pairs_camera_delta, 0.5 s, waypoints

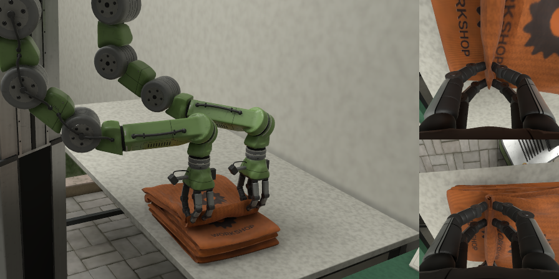R -36 215 1410, -5 96 29, -52 -27 81, 5, tips 18 -8 147, 18 12 146, -18 11 147, -18 -10 146. L 126 194 1506, -5 96 29, -52 -27 81, 3, tips 18 7 146, 18 -11 146, -18 -8 146, -18 11 146. Base. Camera 775, 8 -94 -34

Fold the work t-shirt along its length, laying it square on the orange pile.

R: position x=+21 y=+16 z=-32 rotation rx=+3.7 ry=+0.0 rz=+2.0 grip=-5 thumb thumb_x=+0 thumb_y=+27 thumb_z=-16 index index_x=+0 index_y=-35 index_z=-21 middle middle_x=+0 middle_y=-36 middle_z=-23 ring ring_x=+0 ring_y=+35 ring_z=-23 | L: position x=+22 y=+17 z=-33 rotation rx=+3.6 ry=-0.4 rz=+1.9 grip=-3 thumb thumb_x=+0 thumb_y=-24 thumb_z=-14 index index_x=+0 index_y=+35 index_z=-22 middle middle_x=+0 middle_y=+36 middle_z=-24 ring ring_x=+0 ring_y=-35 ring_z=-22 | base forward=+0 left=+0 turn_left=+0.0
